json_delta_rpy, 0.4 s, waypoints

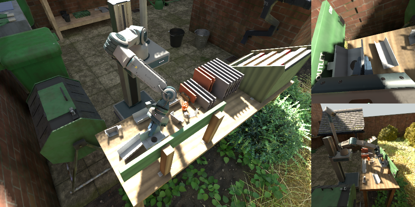R 645 -322 225, 16 -65 -74, -97 3 -23, 6. Base. Camera 1015 -572 965, -52 40 -75, 60 80 1

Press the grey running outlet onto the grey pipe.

{"arm": {"position": {"x": 0.1, "y": -0.1, "z": -5.5}, "rotation": {"roll": 0.0, "pitch": -0.1, "yaw": 0.0}, "grip": 0.00}, "base": {"forward": 0.1, "left": 0.0, "turn_left": 0.0}}
